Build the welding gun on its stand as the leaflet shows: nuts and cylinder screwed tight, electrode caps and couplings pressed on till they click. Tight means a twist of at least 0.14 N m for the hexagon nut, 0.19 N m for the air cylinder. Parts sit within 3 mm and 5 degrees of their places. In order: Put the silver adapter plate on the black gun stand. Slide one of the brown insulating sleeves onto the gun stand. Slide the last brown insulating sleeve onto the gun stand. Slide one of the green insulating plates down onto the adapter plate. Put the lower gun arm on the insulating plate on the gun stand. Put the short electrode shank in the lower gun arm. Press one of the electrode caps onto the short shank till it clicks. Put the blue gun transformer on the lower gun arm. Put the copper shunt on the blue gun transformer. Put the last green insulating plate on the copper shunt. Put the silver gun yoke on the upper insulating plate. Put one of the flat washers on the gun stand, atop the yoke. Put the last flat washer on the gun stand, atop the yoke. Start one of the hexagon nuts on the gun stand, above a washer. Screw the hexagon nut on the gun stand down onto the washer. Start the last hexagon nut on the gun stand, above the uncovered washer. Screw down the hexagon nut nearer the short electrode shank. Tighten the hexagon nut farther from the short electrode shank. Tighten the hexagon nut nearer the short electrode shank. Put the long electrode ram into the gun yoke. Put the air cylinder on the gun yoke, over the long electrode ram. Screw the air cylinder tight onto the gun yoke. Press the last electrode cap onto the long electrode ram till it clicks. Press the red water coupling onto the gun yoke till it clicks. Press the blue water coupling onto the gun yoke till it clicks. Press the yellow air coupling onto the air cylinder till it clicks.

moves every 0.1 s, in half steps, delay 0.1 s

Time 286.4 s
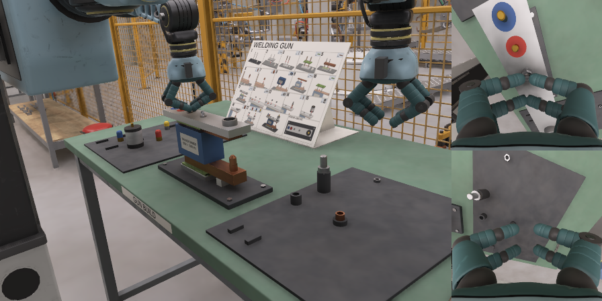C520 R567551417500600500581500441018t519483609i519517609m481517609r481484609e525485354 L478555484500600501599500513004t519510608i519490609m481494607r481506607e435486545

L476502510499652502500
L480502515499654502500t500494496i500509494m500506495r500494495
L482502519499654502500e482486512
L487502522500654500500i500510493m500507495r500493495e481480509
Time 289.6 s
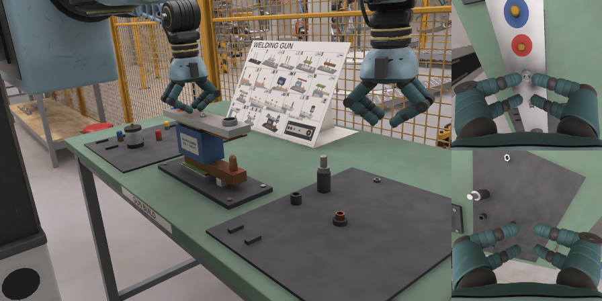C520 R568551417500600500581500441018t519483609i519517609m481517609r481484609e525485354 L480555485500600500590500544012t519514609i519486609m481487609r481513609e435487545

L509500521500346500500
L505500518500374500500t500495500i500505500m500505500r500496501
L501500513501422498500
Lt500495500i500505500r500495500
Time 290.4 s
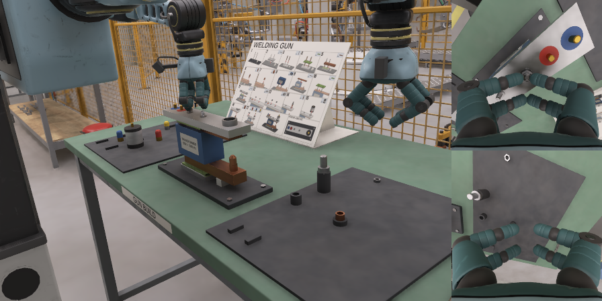C520 R568551417500600500581500441018t519483609i519517609m481517609r481483609e525485354 L483555488500600501510499600007t519512609i519488609m481493609r481507609e434490546

L494500488498574499500m500502497
L488502482498618499500t500497498
L484502481500644500500t500497498
L478502482500652500500t500496498i500505497m500503498r500497498
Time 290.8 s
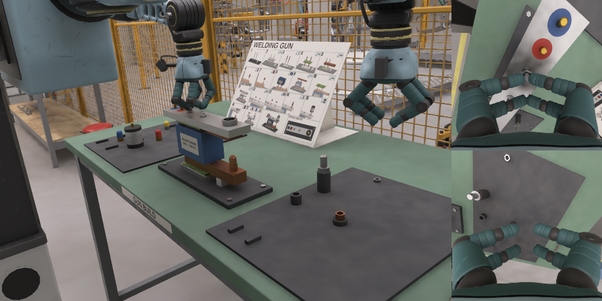C520 R568551417500600500581500441018t519483609i519517609m481517609r481483609e525485354 L482555486500600500551500586004t519510609i519490609m481493607r481506608e434489546

L475502487500654500500i500506497e503482500
L474502492500656500500
L472502498500656500500t500495497i500507496m500504497r500496497
L472502502500656500500
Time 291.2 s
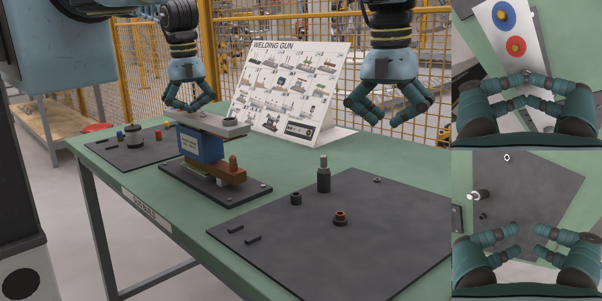C520 R568551417500600500581500441018t519483609i519517609m481517609r481483609e525485354 L479555484500600500599500514003t519510609i519490609m481494607r481506608e435487545

L473502508500654500500t500494496i500508495m500506496r500494496
L476502513499654502500
L480502518499654502500i500510494m500506496r500494496
L485502521502656501500t500493495i500510493m500507495r500493495e479486512
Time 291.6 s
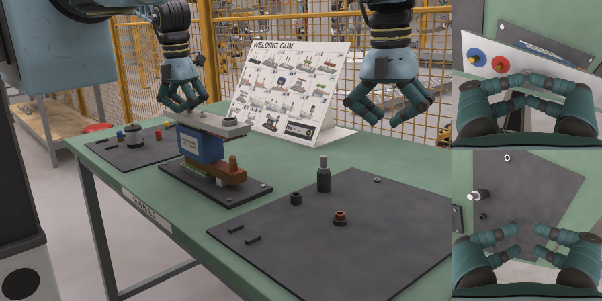C520 R567551417500600500581500441018t519483609i519517609m481517609r481484609e525485354 L475555485500600500573500432003t519509609i519490609m481494607r481506607e433485547

L488502524500656500500e481482509
L492502521500628500500t500496498i500506497m500504498r500496498
L495502514499580502500t500500501i500500501m500499500r500501500
Lt500502500i500498500m500498500r500502500
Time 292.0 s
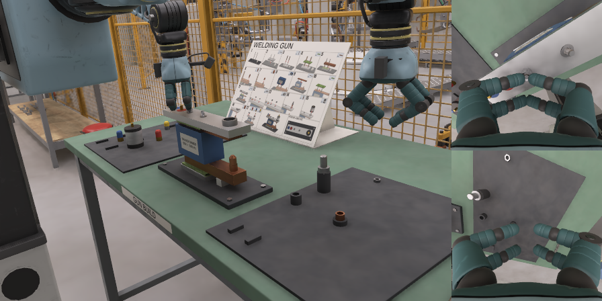C520 R567551417500600500581500441018t519483609i519517609m481517609r481484609e525485354 L473555489500600500500500400003t519509609i519490609m481494607r481506608e429482549

Lt500505500i500495500m500496500r500504500
hold
hold
L497500500t500501500i500499500m500496500r500504500
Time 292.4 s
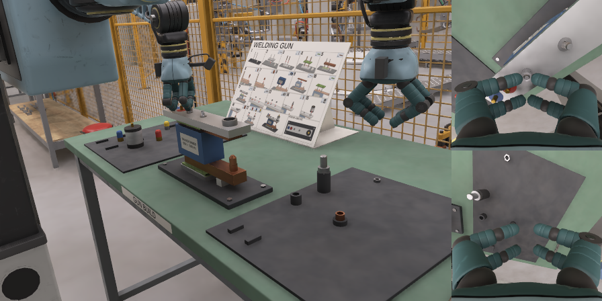C520 R568551417500600500581500441018t519483609i519517609m481517609r481483609e525485354 L473555489500600500491500400012t519514609i519486609m481491607r481510608e429482549

Lm500496501r500504501
L498500496501474498500
L499500487501426498500m500498501
L501500481500384500500
L505498479500358500500m500499501
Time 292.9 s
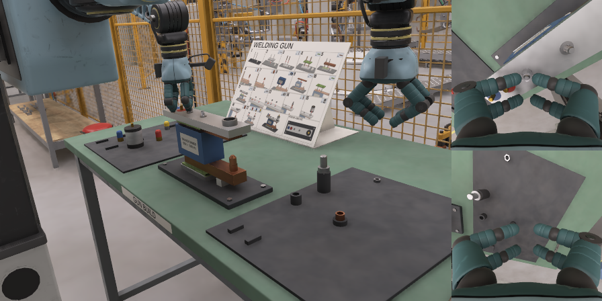C520 R568551417500600500581500441018t519483609i519517609m481517609r481483609e525485354 L473556488500600500505500400013t519514609i519486609m481487608r481513609e430483549

L509498480500350500500e522508489
L514500483501348498500
L518500488501348498500
L520500492500346500500
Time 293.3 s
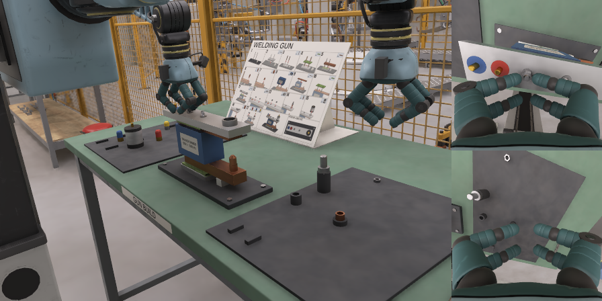C520 R568551417500600500581500441018t519483609i519517609m481517609r481483609e525486354 L475556485500600500578501438013t519514609i519486609m481486609r481513609e433485547

L521500498498346499500
L520500502498346499500
L519498508501348498500
L515500513501348498500
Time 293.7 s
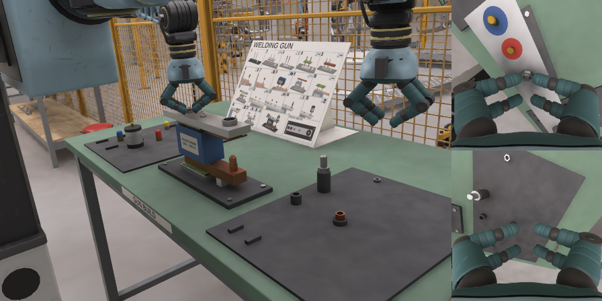C520 R568551417500600500581500441018t519483609i519517609m481517609r481483609e525486354 L479556484500600500597500523013t519514609i519486609m481486609r481513609e435487546

L515498518501348498500e497506500
L511500520500346500500
L506500519500374500500t500495500i500505500m500505500r500495500
L501500513500422500500
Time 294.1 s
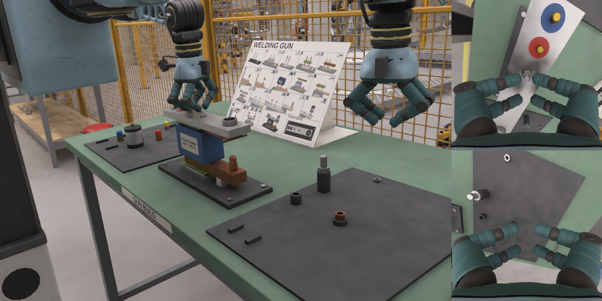C520 R568551417500600500581500441018t519483609i519517609m481517609r481483609e525485354 L482555487500600501543500590013t519514609i519486609m481486609r481513609e435489546

Lt500495500m500505500
Lt500501500i500499500m500505500r500495500
Lm500505500r500495500
Lt500499500i500501500m500500499r500500499
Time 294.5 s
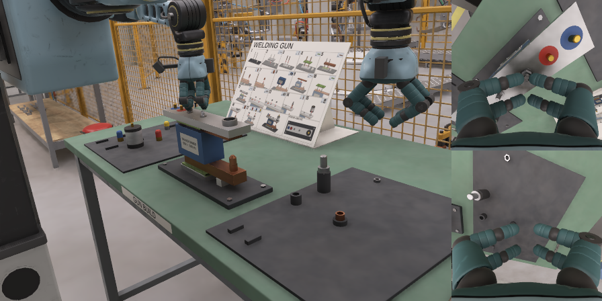C520 R568551417500600500581500441018t519483609i519517609m481517609r481484609e525485354 L483555488499600501510500599006t519510609i519489609m481491609r481508609e434490546

Lt500496498i500505497m500503497r500498497
Lr500498497
Li500504498
Lt500497499
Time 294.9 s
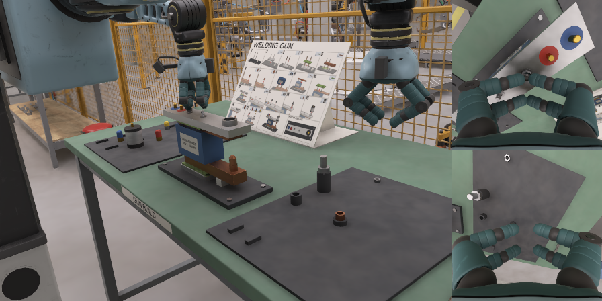C520 R568551417500600500581500441018t519483609i519517609m481517609r481484609e525485354 L482555488499600501510500599004t519510608i519490608m481494608r481507607e434490546

Li500504498r500497498
Lt500496498i500505498m500503498
L497502498498508499500i500506497m500504497r500496498
L494502491498548499500
L492502484500596500500t500495497i500507496m500505496r500495497
L487502481500632500500
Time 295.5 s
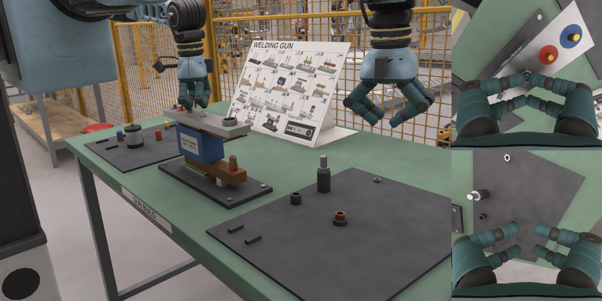C520 R568551417500600500581500441018t519483609i519517609m481517609r481483609e525485354 L482555488500600500518500598003t519510609i519490608m481494608r481506607e434490546

L482502480500650500500t500494496i500508495m500506495r500494496e512484494
L477502484500654500500
L474502489500654500500t500493496i500509494m500507495r500493495
L473502493500654500500
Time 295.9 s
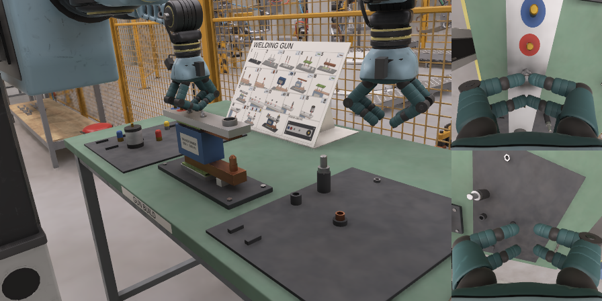C520 R568551417500600500581500441018t519483609i519517609m481517609r481483609e525485354 L480555485500600501583500556003t519510609i519490608m481494607r481505607e436488545

L471502499500654500500t500493495i500510493m500508494r500492494
L472502505500656500500
L473502510499656502500t500492494i500512492m500509493r500491493
L477502515499654502500e482482512
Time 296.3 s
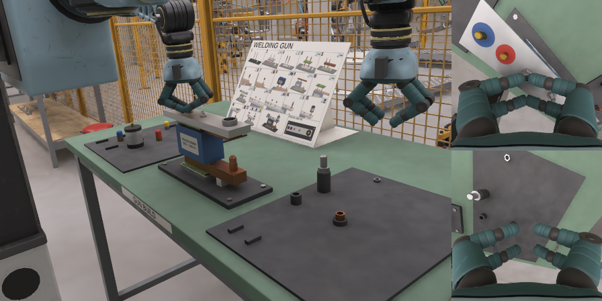C520 R568551417500600500581500441018t519483609i519517609m481517609r481484609e525485354 L476555484500600501595500470003t519509609i519490608m481494607r481505607e434486546

L482502519499654502500t500491493i500513491m500510492r500491492
L487502522500654500500
L491502523500646500500t500493495i500511493m500509494r500492494
L495502518500606500500t500497498i500504498m500503498r500497498
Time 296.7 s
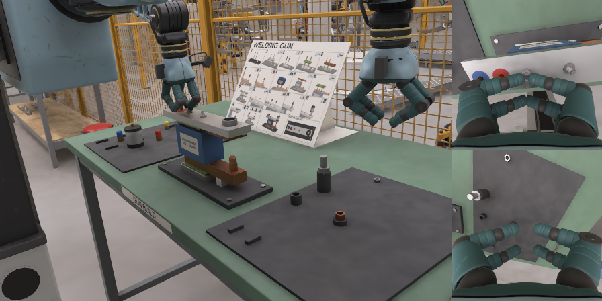C520 R567551417500600500581500441018t519483609i519517609m481517609r481484609e525485354 L473555487500600500536500407003t519509609i519490608m481494607r481505607e431483548

Lt500501500i500499500m500499500r500501500
Lt500504500i500496500m500497500r500503500
Lt500505500i500495500m500496500r500504500
hold
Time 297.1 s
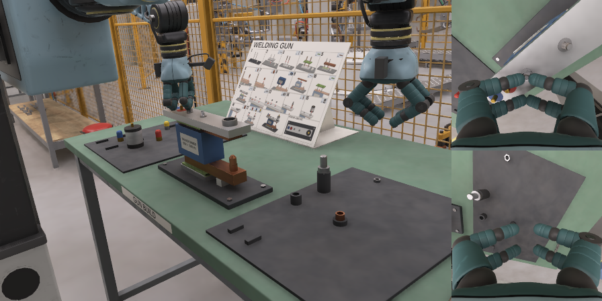C520 R568551417500600500581500441018t519483609i519517609m481517609r481484609e525485354 L473555489500600500491500400005t519510608i519490608m481493608r481507608e429482549

Lt500502500i500499500m500497500r500503500
Lm500496500r500504500
L497500498500492500500i500501501m500497501r500504501
L499500492500452500500i500500501m500497501
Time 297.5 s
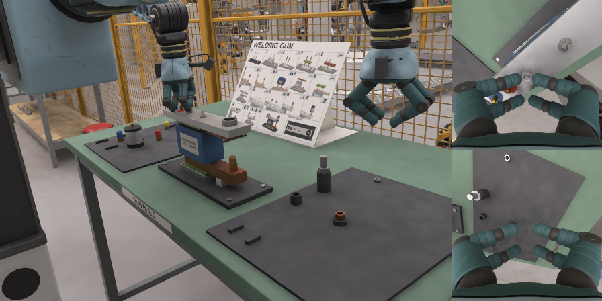C520 R568551417500600500581500441018t519483609i519517609m481517609r481483609e525485354 L473556489500600500491500400012t519514609i519486608m481488608r481511607e429482549

L499500484500404500500r500502501
L504500481500368500500e520508489
L508498479500352500500r500501501e522506489
L513498482500348500500
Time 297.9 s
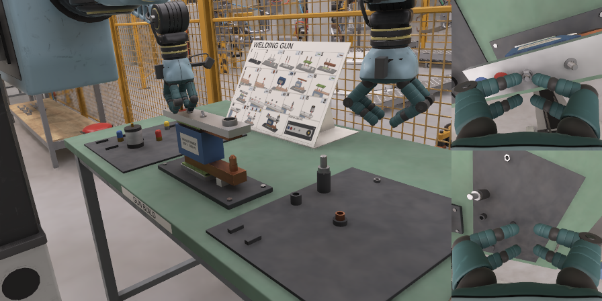C520 R568551417500600500581500441018t519483609i519517609m481517609r481484609e525485354 L474556487500600500544500410012t519514609i519486609m481486609r481513608e431484548

L516500484501348498500
L517500490501348498500
L519500494501346498500
L520500499498346499500
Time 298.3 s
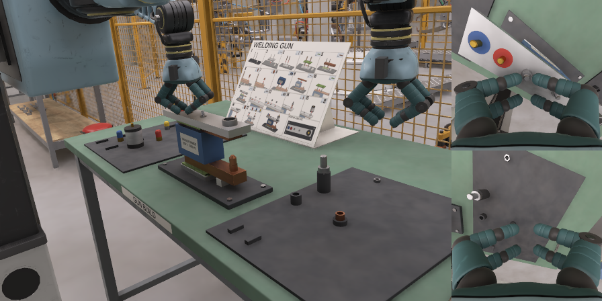C520 R568551417500600500581500441018t519483609i519517609m481517609r481483609e525485354 L477556484500600501598501478012t519514609i519486609m481486609r481514609e434486546

L521500505498346499500
L519500511498348499500e502508497
L516498516501348498500
L513498519501348498500
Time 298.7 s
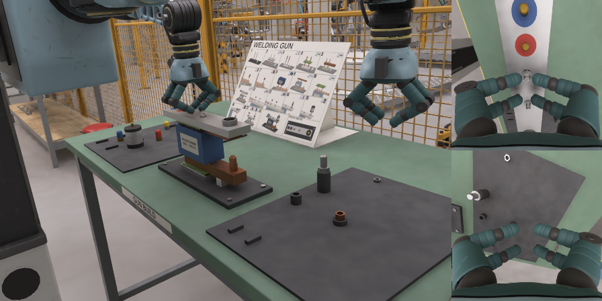C520 R568551417500600500581500441018t519483609i519517609m481517609r481483609e525485354 L481556485500600500578500563012t519514609i519486609m481486609r481514609e435488545

L508500520500356500500t500495500i500505500m500505500r500495500
L504500515500396500500
L499500509500444500500i500505500r500495500
Lt500502500i500499500m500505500r500495500
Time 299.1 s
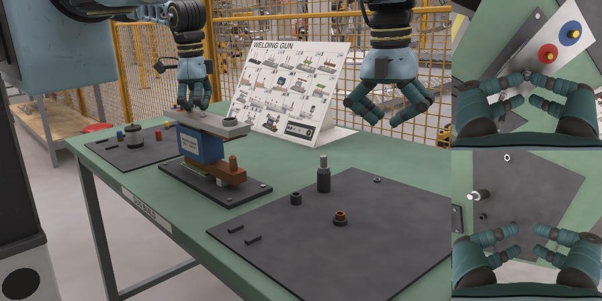C520 R568551417500600500581500441018t519483609i519517609m481517609r481483609e525485354 L483556488500600500514500599006t519511609i519489609m481490609r481510609e434490546

Lm500505500r500495500
hold
L497500500500510500500t500497498i500505497m500502497r500497497
L495500494500550500500m500502497
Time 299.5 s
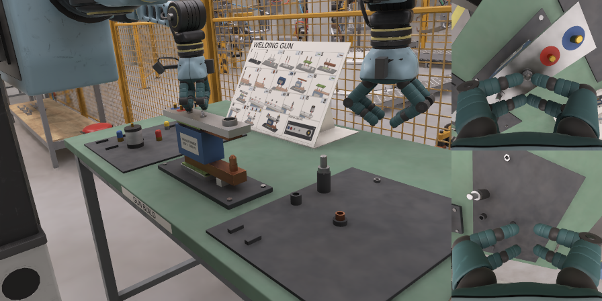C520 R568551417500600500581500441018t519483609i519517609m481517609r481484609e525485354 L482556488500600500510500600009t519513609i519488609m481493609r481507610e434490546

L490500486500598500500t500496499
L487500481500632500500
L483500483500648500500e507488497
L479502485498652499500i500505498m500503498r500497498e504486498
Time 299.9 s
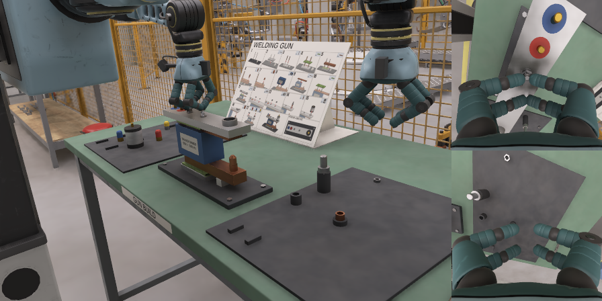C520 R568551417500600500581500441018t519483609i519517609m481517609r481483609e525485354 L482555486500600501560500580004t519510608i519490608m481493608r481506608e435489545

L475502490500654500500t500497499i500506497e499486502
L473502493500654500500t500497498i500506496m500504497r500496497e494488505
L473502500499654502500e490488507
L474502506499654502500t500496497i500508495m500505496r500494496e486488510
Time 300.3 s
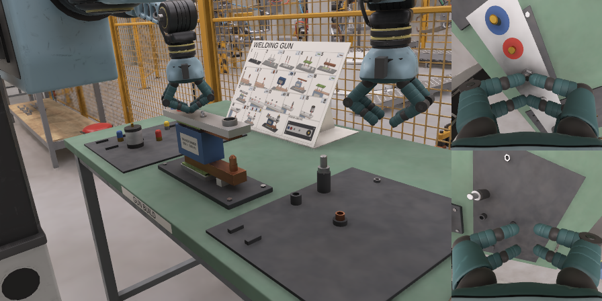C520 R568551417500600500581500441018t519483609i519517609m481517609r481483609e525485354 L478555484500600501600500502004t519510608i519490608m481494607r481506608e435487545

L476502510499652502500e486482510
L478502514500652500500t500495497i500509494m500506496r500494495
L482502519500652500500
L487502522500654500500t500494497i500510494m500507495r500493495
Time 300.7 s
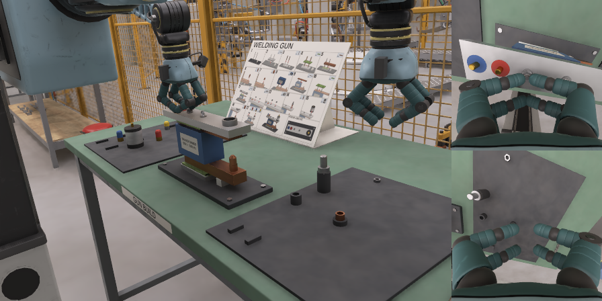C520 R567551417500600500581500441018t519483609i519517609m481517609r481484609e525485354 L474556486500600501564500423004t519510608i519490608m481494607r481505607e433484547

L491502523499646502500
L494502515499604502500t500494496i500511493m500508494r500492494
Lt500493495i500512491r500491493
L496502502500520500500m500509493
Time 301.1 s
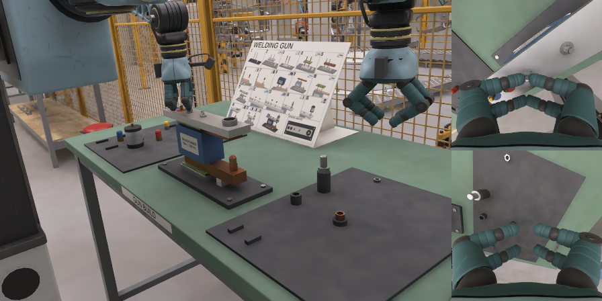C520 R568551417500600500581500441018t519483609i519517609m481517609r481483609e525485354 L473555489500600500495500400003t519510608i519490608m481494607r481505607e429482549

hold
Lt500492494i500513490m500510492r500490492
hold
Lt500496497i500507495m500506496r500494496
Lt500501500i500499500m500499500r500501500
Lt500502500i500498500m500498500r500502500
Lt500504500i500496500m500496500r500504500
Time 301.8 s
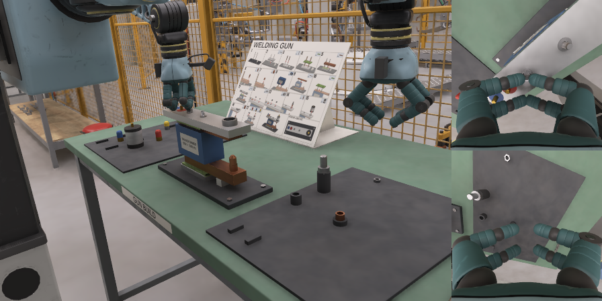C520 R568551417500600500581500441018t519483609i519517609m481517609r481483609e525485354 L473556489500600500490500401004t519510608i519490608m481493607r481506608e429482549

hold
Lt500501500
Li500498501
hold
L500500497500474500500m500497500r500504500
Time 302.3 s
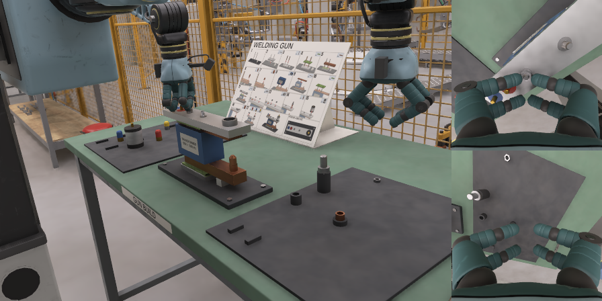C520 R568551417500600500581500441018t519483609i519517609m481517609r481483609e525485354 L473556489500600500490500400010t519513608i519487608m481490607r481509608e429482549

L500500490500426500500t500501501m500497501r500504501
L501500481500382500500m500497501r500504501e519508491
L505498479500358500500m500498501e521510488
L509498480500350500500e520512489
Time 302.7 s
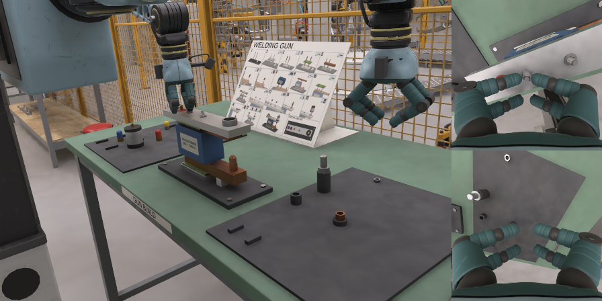C520 R568551417500600500581500441018t519483609i519517609m481517609r481483609e525485354 L473556487500600500534500406011t519513608i519486609m481488608r481513608e430483548

L514498483500348500500m500499501e522512486
L516500487501346498500
L519500491501346498500
L521500498501346498500
